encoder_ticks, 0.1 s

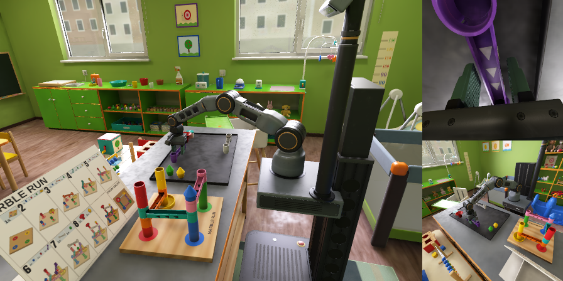R joints 15 61 58 0 62 -107, 645 -151 32, 0 1 -100, 100 5 0, 39. Torso joints 444. Base. Camera 144 996 624, 24 -89 -40, -97 -24 -4
2213,2736,2704,2052,2751,827,39,444,0,0,2048

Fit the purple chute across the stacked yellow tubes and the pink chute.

2213,2737,2703,2052,2750,827,0,444,0,0,2048
